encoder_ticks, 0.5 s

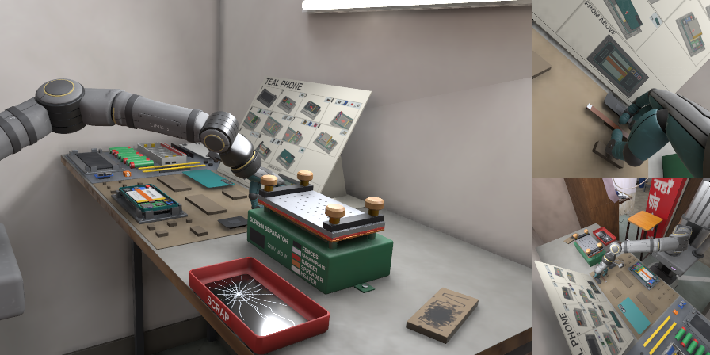R joints -26 66 -73 75 92 50 -48, 656 -120 3, 7 -1 -100, 99 -14 7, 4, tips 15 27 90, 15 51 91, 5 37 62. Torso joints 399. Base. Camera 98 -946 353, 53 80 -26, 84 -54 4
1754,2797,1220,2905,3091,2612,1497,4,15,27,90,15,51,91,5,37,62,399,0,0,2048

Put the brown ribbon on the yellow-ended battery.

1755,2797,1220,2905,3091,2612,1497,0,15,33,90,16,44,91,5,37,63,399,0,0,2048
